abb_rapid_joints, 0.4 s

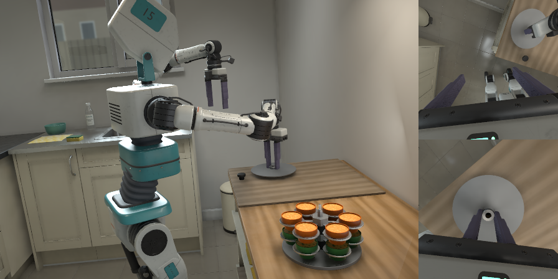R joints 75 24 -74 75 74 -95 29, 546 -135 901, 0 0 -100, 33 -94 0, 32. L joints 126 27 -99 91 -58 97 -116, 428 104 1165, 0 0 -100, 0 -100 0, 128. Torso joints 384. Base. Camera -367 -1338 1373, 44 87 -22, 88 -47 -8
T_ROB_R: MoveAbsJ [74.6,23.7,-74.0,75.2,73.7,-95.3,29.3], vmax, fine, tool0;
T_ROB_R: g_MoveTo 31.7;
T_ROB_L: MoveAbsJ [126.0,26.6,-98.6,91.0,-57.9,97.5,-115.9], vmax, fine, tool0;
T_ROB_L: g_MoveTo 128.0;
Set_torso [384.3];
Set_base [0.0,0.0,0.0];

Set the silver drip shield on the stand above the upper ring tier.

T_ROB_R: MoveAbsJ [74.6,40.2,-71.5,91.3,78.2,-98.3,28.9], vmax, fine, tool0;
T_ROB_R: g_MoveTo 23.7;
T_ROB_L: MoveAbsJ [126.0,26.7,-98.6,91.1,-57.9,97.5,-115.9], vmax, fine, tool0;
